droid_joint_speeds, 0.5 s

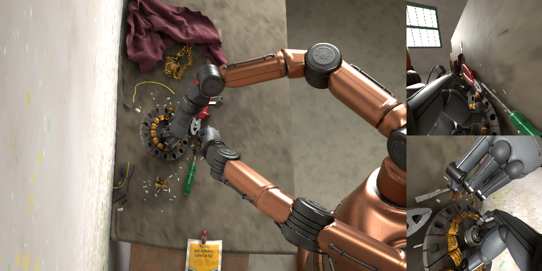R joints 56 82 76 68 -63 43 -96, 651 -294 56, 59 -9 -81, 17 99 1, 38, tips 10 3 92, 12 72 94, 6 37 62, -9 34 55. L joints -24 81 12 60 18 13 -120, 563 -270 49, 59 -16 -79, 32 95 5, 12, tips 14 -22 91, 14 -56 93, 6 -37 53, -9 -36 47. Torso joints 27. Camera 583 485 1803, -2 -41 -91, -100 -1 2

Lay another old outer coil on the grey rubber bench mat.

[0.00, 0.00, 0.00, 0.00, 0.00, 0.00, 0.00, 0.42, 0.000, 0.000, 0.002, 0.000, 0.000, 0.000, 0.000, 0.000, 0.000, 0.000, 0.000, 0.000, -0.12, 0.16, -0.20, -0.37, 0.08, 0.57, 0.42, 0.99, 0.002, -0.002, 0.003, 0.001, 0.002, 0.002, 0.000, 0.000, 0.006, 0.000, 0.001, 0.004, 0.000]
